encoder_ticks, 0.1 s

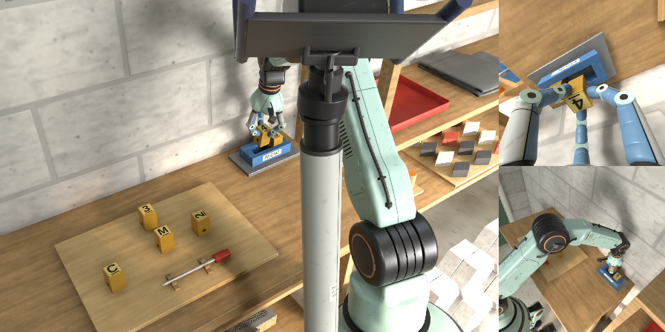R joints 15 31 82 7 50 -52, 563 -142 107, 14 1 -99, 82 56 12, 29, tips 0 -25 145, 14 8 144, -22 12 145. Torso joints 209. Base. Camera -377 557 904, 64 -45 -62, -56 -83 3
2218,2397,2986,2123,2612,1453,29,0,-25,145,14,8,144,-22,12,145,209,0,0,2048

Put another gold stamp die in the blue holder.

2226,2403,2974,2122,2618,1470,14,0,-5,136,1,0,136,0,-8,130,209,0,0,2048
